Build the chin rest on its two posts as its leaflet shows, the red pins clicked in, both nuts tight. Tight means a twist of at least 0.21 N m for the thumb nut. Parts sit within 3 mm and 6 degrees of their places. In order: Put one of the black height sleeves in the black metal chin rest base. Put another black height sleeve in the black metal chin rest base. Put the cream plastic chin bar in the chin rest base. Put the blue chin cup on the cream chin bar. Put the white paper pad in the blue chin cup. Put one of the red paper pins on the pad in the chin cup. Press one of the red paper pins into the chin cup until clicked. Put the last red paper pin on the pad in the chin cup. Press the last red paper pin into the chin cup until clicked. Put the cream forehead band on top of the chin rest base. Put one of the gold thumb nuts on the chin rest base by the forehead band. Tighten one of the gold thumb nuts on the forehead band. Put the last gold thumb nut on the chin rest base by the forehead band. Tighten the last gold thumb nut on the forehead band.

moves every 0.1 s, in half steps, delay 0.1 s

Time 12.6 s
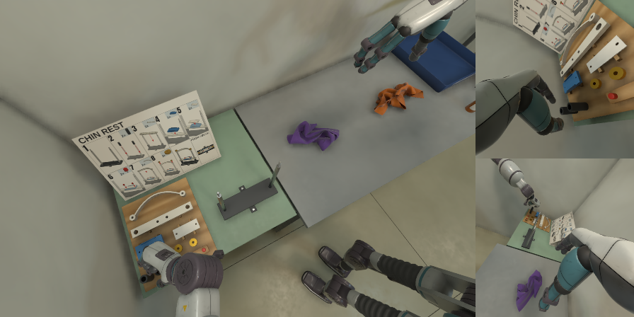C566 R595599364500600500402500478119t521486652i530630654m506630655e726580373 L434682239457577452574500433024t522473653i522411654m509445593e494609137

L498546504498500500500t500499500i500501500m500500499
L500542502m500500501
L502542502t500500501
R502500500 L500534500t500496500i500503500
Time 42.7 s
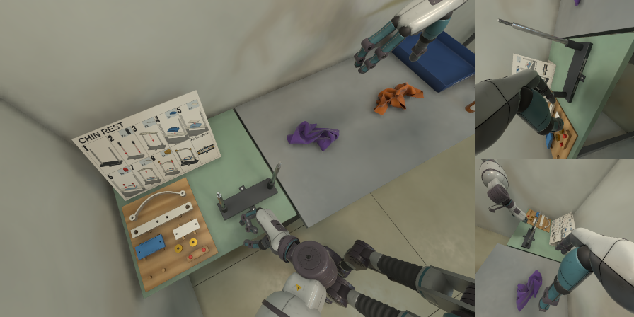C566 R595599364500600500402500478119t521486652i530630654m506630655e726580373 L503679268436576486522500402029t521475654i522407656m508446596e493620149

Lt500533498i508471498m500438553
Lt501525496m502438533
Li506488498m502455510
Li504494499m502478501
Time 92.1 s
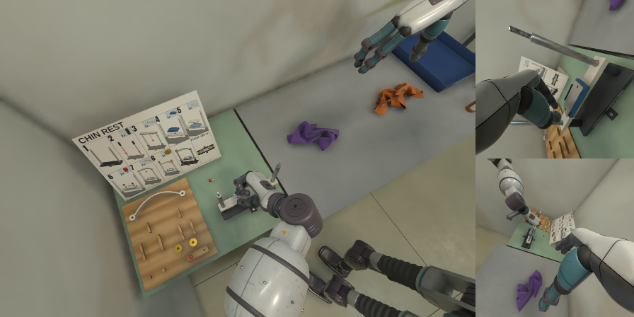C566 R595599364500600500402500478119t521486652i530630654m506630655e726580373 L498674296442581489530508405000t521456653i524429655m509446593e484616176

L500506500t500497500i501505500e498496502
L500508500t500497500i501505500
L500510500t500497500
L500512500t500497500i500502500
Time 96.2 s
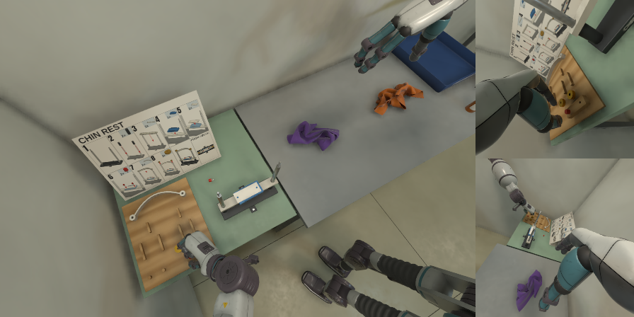C566 R595599364500600500402500478119t521486652i530630654m506630655e726580373 L456691250448581473556508418014t521466653i523418655m509446593e493605137

hold
L500504500t500501500
L502520500500500502500t500497500i500502500
L504538502502500502500i500503500m500500499
L504540502t500500501i500501500
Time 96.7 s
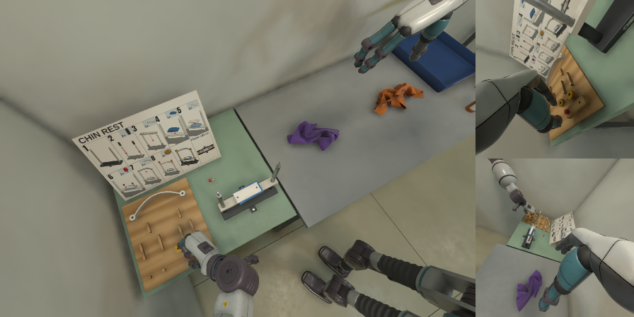C566 R595599364500600500402500478119t521486652i530630654m506630655e726580373 L456694250448581473556508418013t521465653i523418655m509446593e493607138

L500530500t500498500i500503500e497508510
L500516498t500496500i500504500
L500504500t500494500m500500501
Li501505500
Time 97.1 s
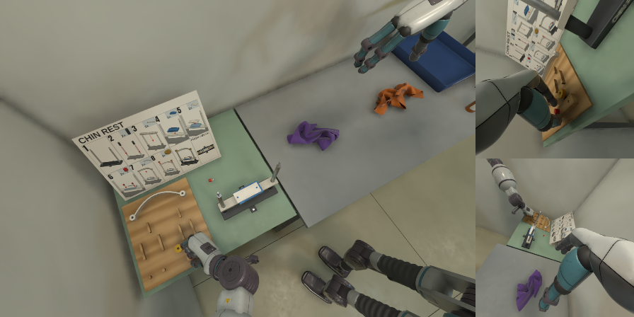C566 R595599364500600500402500478119t521486652i530630654m506630655e726580373 L457700250447581473556509418008t521462653i523422655m509446592e492608139

R500500500 Lt500501500i500505500
Lt500502500i500505500
Li501505500
Li501506500
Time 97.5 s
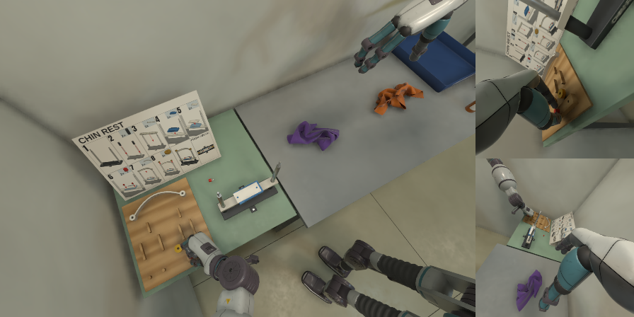C566 R595599364500600500402500478119t521486652i530630654m506630655e726580373 L457700250447581473556509418004t521461653i524428655m509446593e492608139

Li501506500
Lt501498500
Lt501494499i501505498m500500498
Lt501491498i501508497m500501496
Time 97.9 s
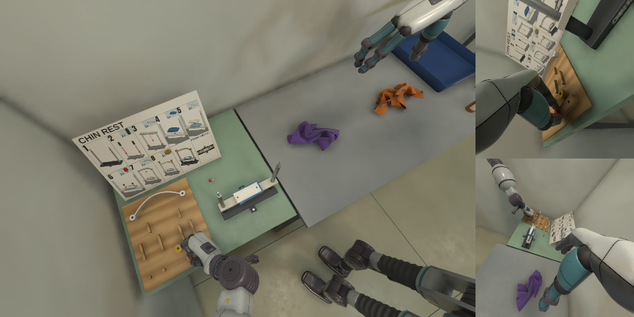C566 R595599364500600500402500478119t521486652i530630654m506630655e726580373 L457699250447581473556509418002t521461653i525431656m509446593e492608139

hold
L500498500t501494499i501506498m500500496
L500482500t501496499i501505498m500500496
L504462502500502500500m500500496
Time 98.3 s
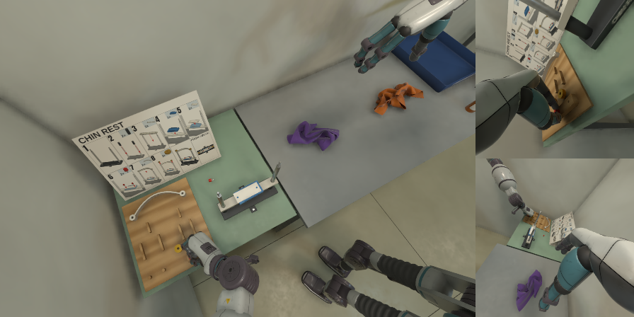C566 R595599364500600500402500478119t521486652i530630654m506630655e726580373 L457699250448581473556509418000t521459653i525432655m509446588e492607138

L523448508500508502500t500496499m500500497
L546444516500516500500
L566448524498524500500
L581454531498530500500
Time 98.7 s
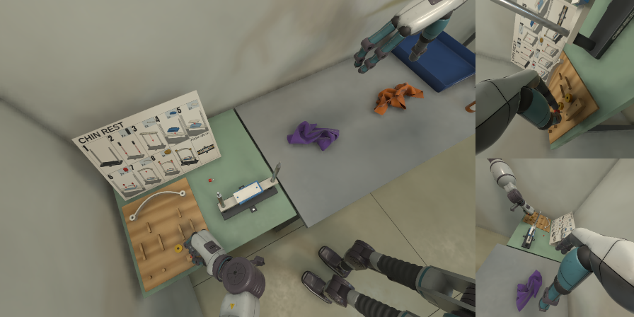C566 R595599364500600500402500478119t521486652i530630654m506630655e726580373 L463688253445581478549509413001t521460653i525432655m509446585e493604135

L587458534500534500500t501494499e501484492
L587458534500534498500i501506499m500499499e499482494
L585462535500536498500t501493498m500499498e498486498
L581472533500536498500t501493498i501508498m500499497
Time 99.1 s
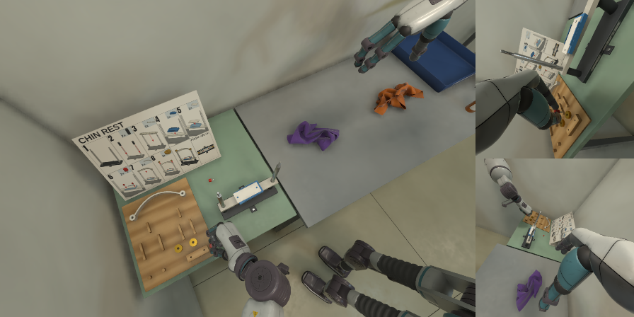C566 R595599364500600500402500478119t521486652i530630654m506630655e726580373 L482679261441580492525509404001t521459653i525431655m509445584e493601134

L571476534500536498500t501492498i501509497m500500497
L563480533500538498500m500500497
L557490531500538498500i501508497
L553494531500538500500t502492498m500499498
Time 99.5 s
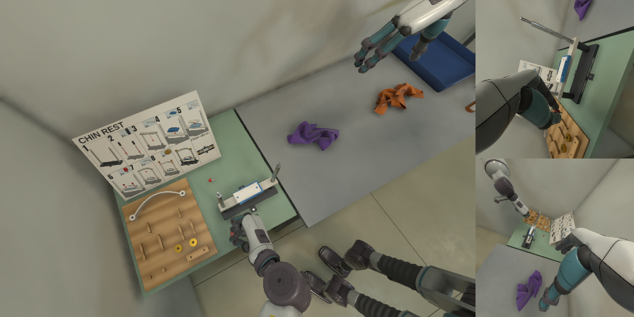C566 R595599364500600500402500478119t521486652i530630654m506630655e726580373 L497674269441581507498508400000t521459653i525432655m509445581e493600134

L549496532500538500500
L549496532500538498500e493488511
L547494532502536498500e489484515
L547494532502536498500e488486519
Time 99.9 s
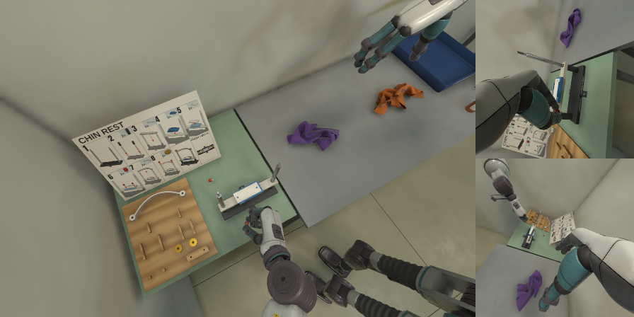C566 R595599364500600500402500478119t521486652i530630654m506630655e726580373 L508673276445580523471507405001t521459653i525432655m509444579e491598137

L549498532500538498500e486490523
L545494534500538498500
L539498537498538498500
L528500544498538498500
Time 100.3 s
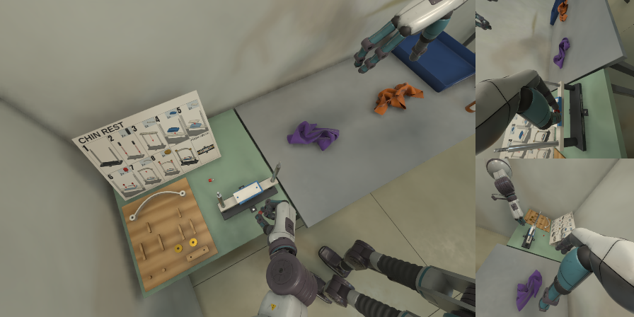C566 R595599364500600500402500478119t521486652i530630654m506630655e726580373 L519672284454580537446507416001t521459653i525432655m509444579e488595143

L503502558500536498500
L480504570500534498500e467450579
L470508569500528498500e469446585
L467510559500520498500e473440583
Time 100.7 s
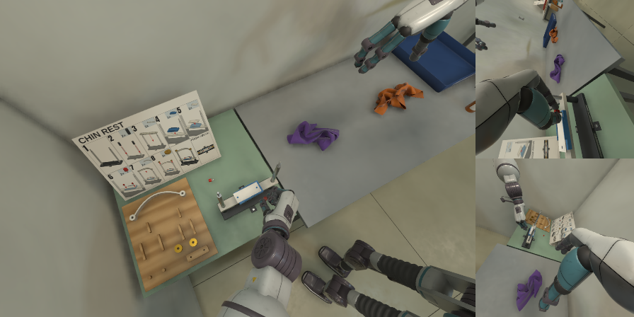C566 R595599364500600500402500478119t521486652i530630654m506630655e726580373 L519672297465581548426507433001t521459653i525432655m509444579e481586159

L475514540498512498500t502493498i501506498e482456564
L484512525t501495499i500504499m500501501e490476541
L493508511500502500500m500501503e496492518
Lt501496499i501505499m500501504
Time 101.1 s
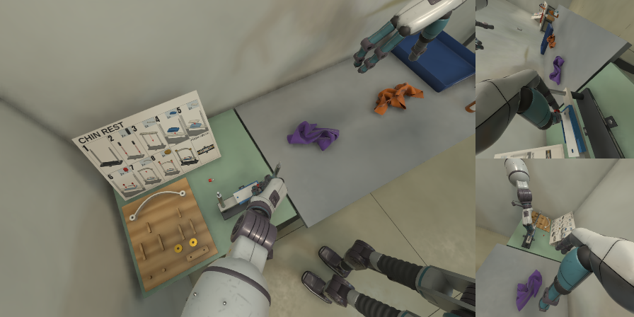C566 R595599365500600500402500478119t521486652i530630654m506630655e726580373 L515675305469581549421507439001t521459653i524431655m509445580e478580168

Lm500501504
hold
hold
L498502500
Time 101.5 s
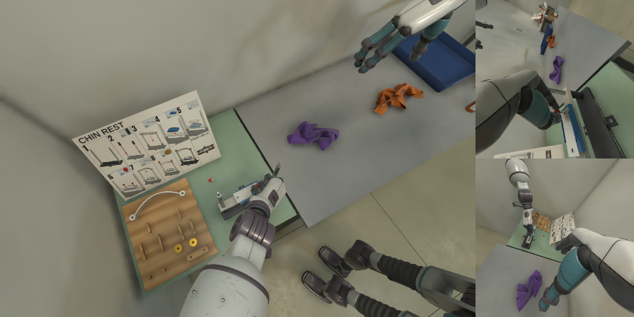C566 R595599364500600500402500478119t521486652i530630654m506630655e726580373 L515675305469581550421508439000t521459653i525431656m509446584e479580168

L498504498502498500500
L498506498
L500506498
L500504502
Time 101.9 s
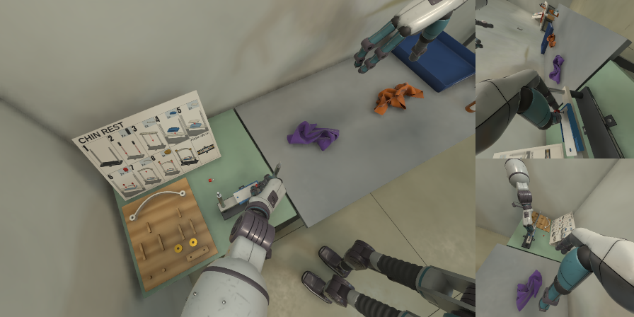C566 R595599364500600500402500478119t521486652i530630654m506630655e726580373 L515676305469581550421508439000t521459653i525431656m509446584e479583167

L500508502
L500506500
L500504500
L500502500
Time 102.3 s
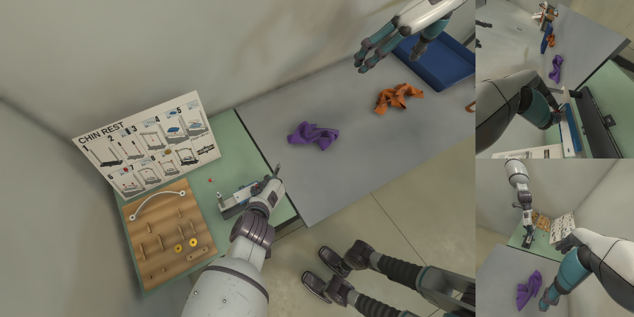C566 R595599364500600500402500478119t521486652i530630654m506630655e726580373 L515677305469581550421508439000t521459653i525431656m509446584e479584167

hold
hold
hold
hold
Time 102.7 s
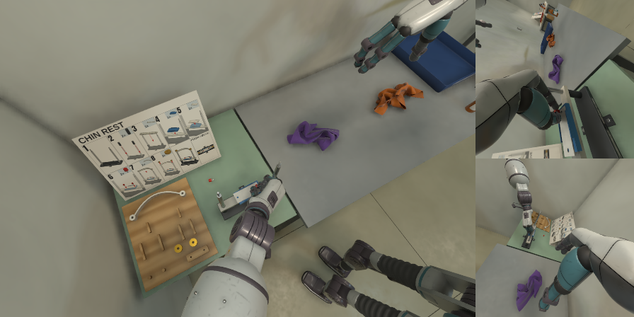C566 R595599364500600500402500478119t521486652i530630654m506630655e726580373 L515677305469581550421508439000t521459653i525431656m509446584e479584167

L504500502502502502500
L506500501
L506500503
L506500503
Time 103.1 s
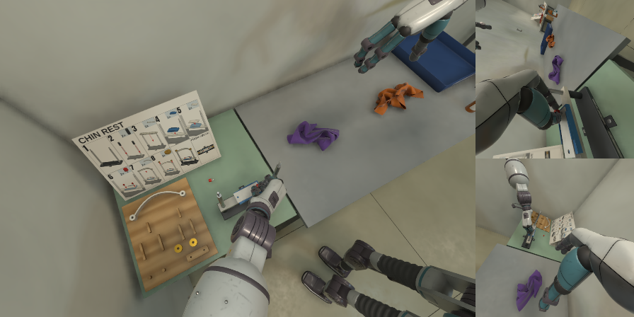C566 R595599364500600500402500478119t521486652i530630654m506630655e726580373 L516677305469580551421508440000t521459653i525431656m509446584e479585167

hold
L502502502
hold
hold
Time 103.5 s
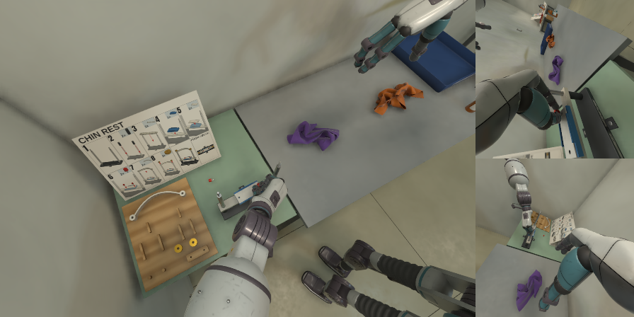C566 R595599364500600500402500478119t521486652i530630654m506630655e726580373 L516677306469580551421508439000t521459653i525432656m509446584e479586167

hold
L498500498
L498502498
hold
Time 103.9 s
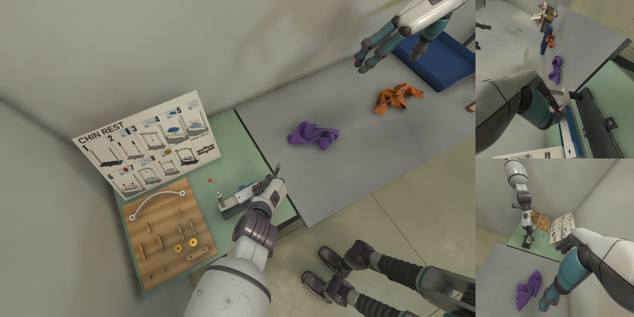C566 R595599364500600500402500478119t521486652i530630654m506630655e726580373 L516677306469580551421508440000t521459653i525432656m509446584e479586167

L500504500
L500506500
Lt502494499
Li501506498
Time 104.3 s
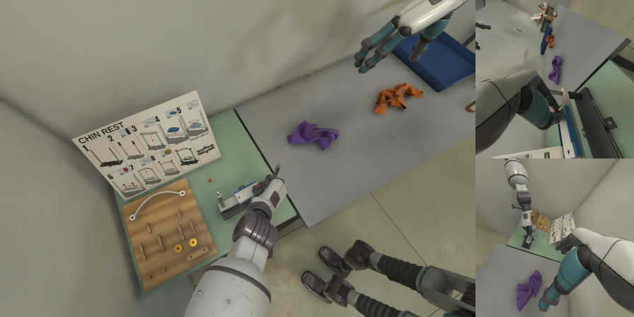C566 R595599364500600500402500478119t521486652i530630654m506630655e726580373 L516678305469580551421508440000t521459653i525432656m509446584e479586167

Lt503493499i501507498m500499498
Lt503493498i501508497m500499497
Lt503492498
Lm500499497
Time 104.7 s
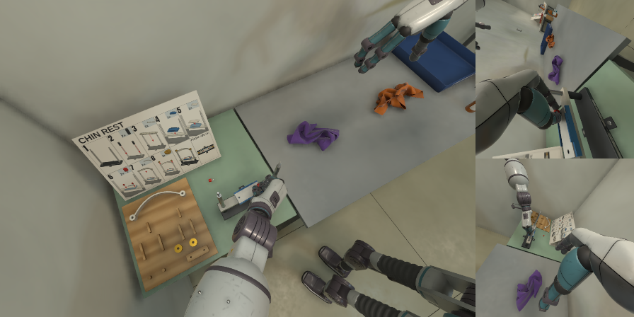C566 R595599364500600500402500478119t521486652i530630654m506630655e726580373 L516678305469580551421508439000t521459653i525432655m509445582e479586167

Lt502492498i501507498
hold
Lt502494499i501505499
Lt501498499i501502499
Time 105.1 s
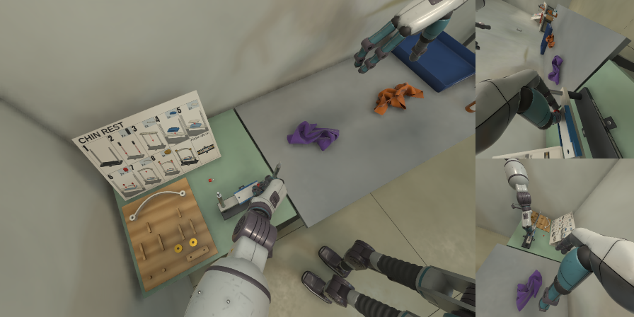C566 R595599364500600500402500478119t521486652i530630654m506630655e726580373 L516678305469580551421508439000t521459653i524431656m509444580e479586167

Lt500501500i500500499m500500501
hold
Lt500501500i499499500
Lt501501500i500499500
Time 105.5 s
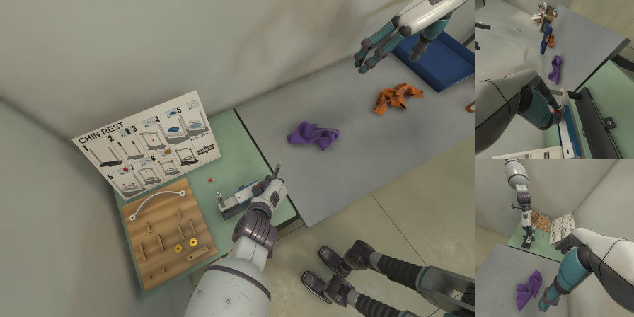C566 R595599364500600500402500478119t521486652i530630654m506630655e726580373 L516678305469580551421508439003t521460653i524430655m509444580e479586167

Lt501503500i500497500
Lt501506500i499493500m500501503
Lt500505500i499492500m500501506
Lt500502500m500499505
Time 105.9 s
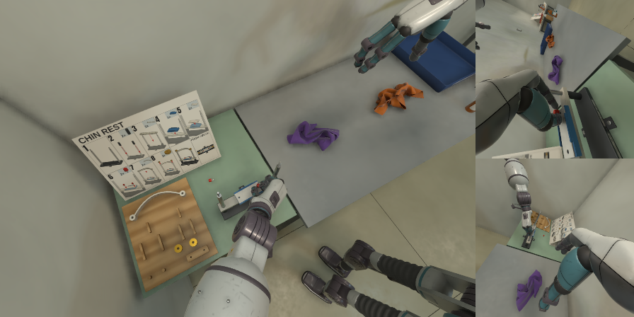C566 R595599364500600500402500478119t521486652i530630654m506630655e726580373 L516678306469580551421508440010t521465653i524424655m509445583e479586167

L500498500t500499500i500498500m500501507
L500486500m500501506
L498474500t500497500i500502500m500501506
L490476497t500495500i500505500
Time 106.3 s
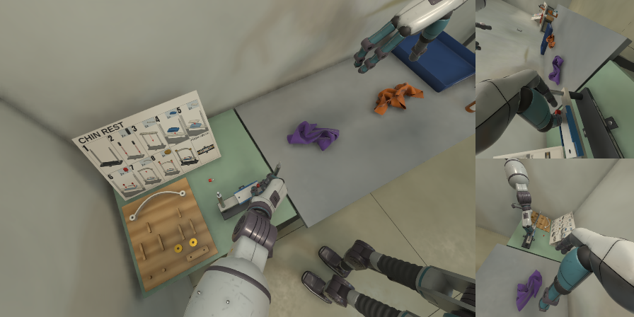C566 R595599364500600500402500478119t521486652i530630654m506630655e726580373 L516675306469580552421508440009t521464653i524422655m509446591e479584167

L483486493t500495500i500505500
L486494497t500495500i501506500
Lt500496500i501506500
Lt500496500i501506500
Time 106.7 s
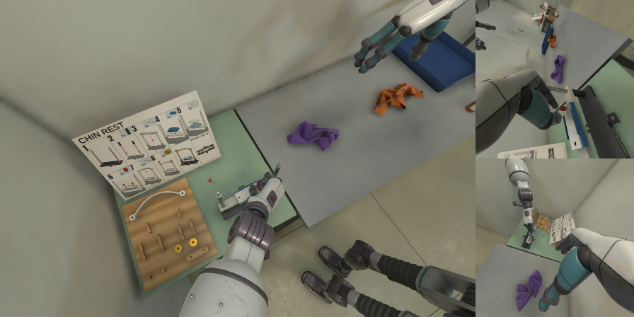C566 R595599364500600500402500478119t521486652i530630654m506630655e726580373 L513673305469580551421508440000t522458653i524429655m509445593e479580167

Lt500496500i501506500
Lt500496500
Lt500496500
Lt500495500
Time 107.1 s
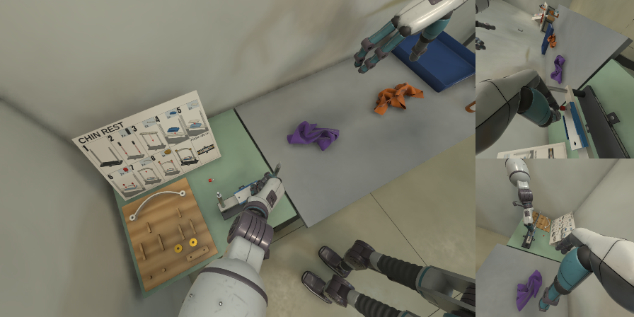C566 R595599364500600500402500478119t521486652i530630654m506630655e726580373 L513673305469580551421508440000t522454653i525434655m509445593e479580167

L500498498t500495500
L502498498t500498499i500503499
Lt500497499i500505499m500500498
Lt500497499m500500497
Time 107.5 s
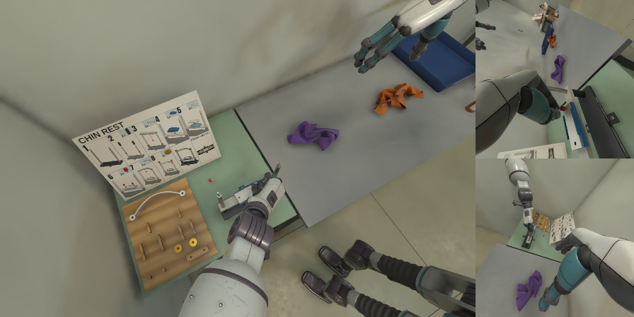C566 R595599364500600500402500478119t521486652i530630654m506630655e726580373 L514673305469580551421508440000t522452653i525435655m509445592e479580167

L500502500t500496499m500501496
L500504500t500497499i500502499m500500496
L500506500t500497499i500501500m500500499
L500508500m500500501
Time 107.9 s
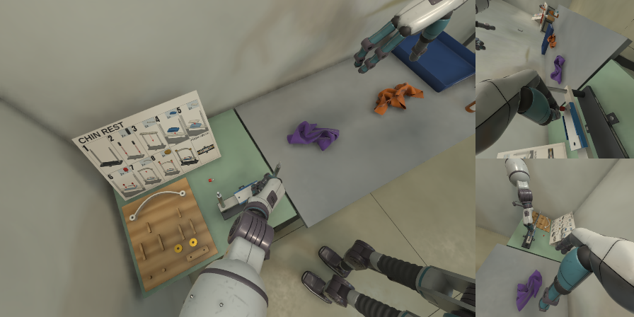C566 R595599364500600500402500478119t521486652i530630654m506630655e726580373 L514674305469580551421508440000t521453654i525437655m509446588e479580167

L500510500m500500503
L500510502
L498514500t500496499m499500500
L496516500t501495499i501504499m500500498
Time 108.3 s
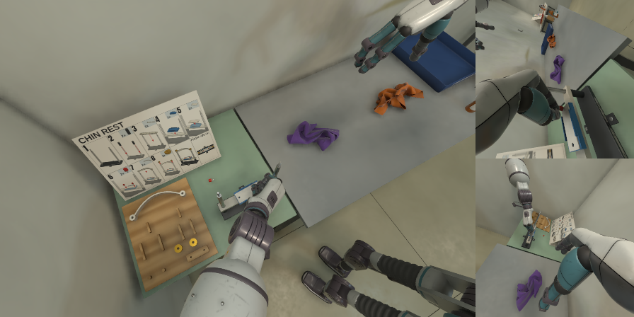C566 R595599364500600500402500478119t521486652i530630654m506630655e726580373 L514675305469580552421508440000t521452653i525435655m509446590e479582167

L496518498
L496520498i501504499m500500498
L496520498t500497499
hold
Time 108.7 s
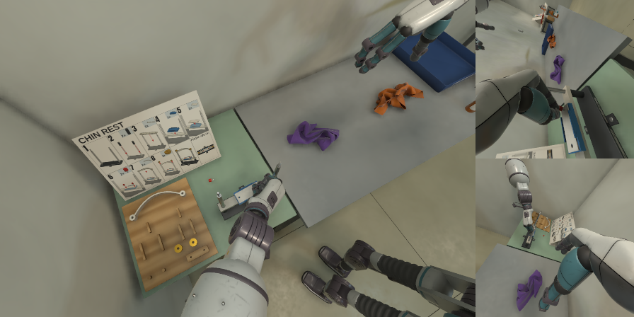C566 R595599364500600500402500478119t521486652i530630654m506630655e726580373 L514675305469579552421509440000t521451653i525434656m509446588e479582167

Lt500498499i501504499
hold
hold
Lt501497499i501505498m500500499
Lt501496499
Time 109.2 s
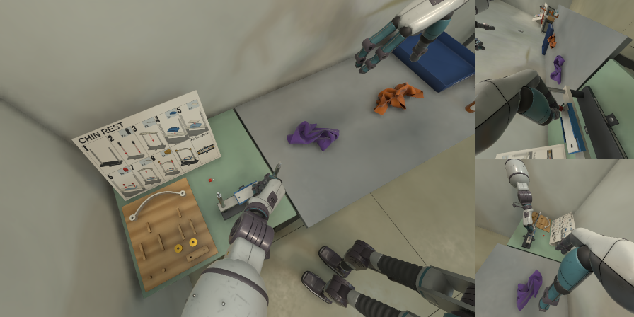C566 R595599364500600500402500478119t521486652i530630654m506630655e726580373 L514675305469579553421509440000t521451653i525434656m508446588e479583167

L494518499m500500498
L494512499
L494504497t500498499
L493504495i501505499
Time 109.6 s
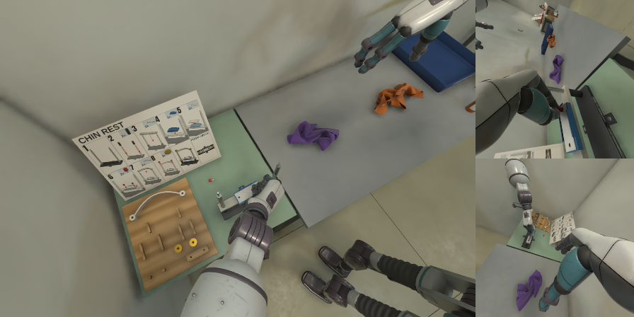C566 R595599364500600500402500478119t521486652i530630654m506630655e726580373 L514677305469580552421509440000t521450653i525433655m508446586e479582167

L495504494
L496506496
L498510498
L498510498t501497500
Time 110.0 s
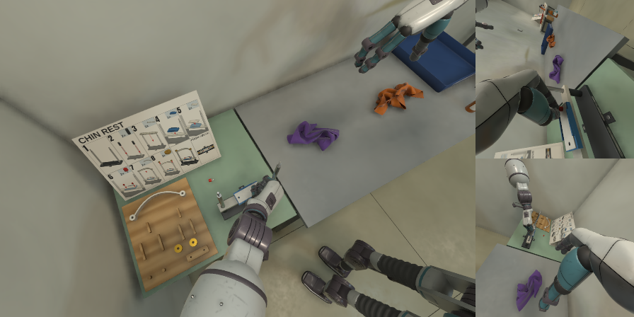C566 R595599364500600500402500478119t521486652i530630654m506630655e726580373 L513676304469580552421508440000t521450652i525433656m508446586e479582167

L496510498i501506498
hold
hold
hold
hold
